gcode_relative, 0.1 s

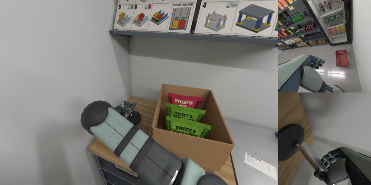R 563 -464 1060, -22 -84 -50, 95 -31 10, 19, tips 14 24 104, 18 55 105, 4 55 105, -11 54 102. L 201 476 1459, 36 5 -93, 83 -47 30, 81, tips 13 10 103, 18 -89 104, 3 -89 105, -11 -90 102. Base. Head -47 33. Camera 116 -65 1575, 57 -61 -54, -73 -68 0

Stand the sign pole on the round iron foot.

T1 G91 G1 X6.3 Y-5.0 Z2.0 A-3.3 B1.8 C1.4 S4.0
